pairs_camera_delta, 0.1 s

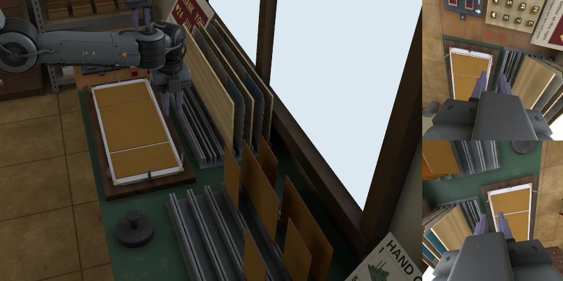R -103 -86 1323, 0 77 63, -96 19 -23, 24. L -238 -397 1700, 0 77 63, 95 -19 23, 27. Base. Camera 1021, 0 -77 -64

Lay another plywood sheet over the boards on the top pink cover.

L: position x=+0 y=+0 z=+0 | base forward=+3 left=-4 turn_left=+0.0
